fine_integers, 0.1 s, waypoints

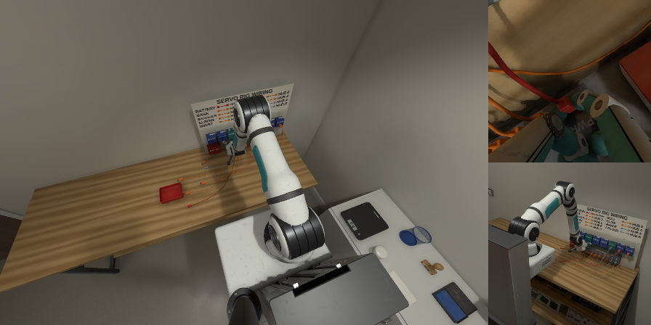R 726 6 53, 65 0 -76, 76 0 65, 36, tips 0 28 100, 12 0 149, 16 19 107, -16 19 106, -12 0 149. Camera 10 164 949, 53 -19 -83, -33 -95 0
72632,618,5270,18089,18027,6718,3581,0,2831,9958,1181,9,14866,1613,1917,10730,-1560,1871,10604,-1208,-24,14898

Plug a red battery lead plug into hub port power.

72831,601,5238,18066,18036,6715,3731,0,2822,9966,81,609,14166,1609,2171,10793,-1567,1946,10694,-8,576,14198
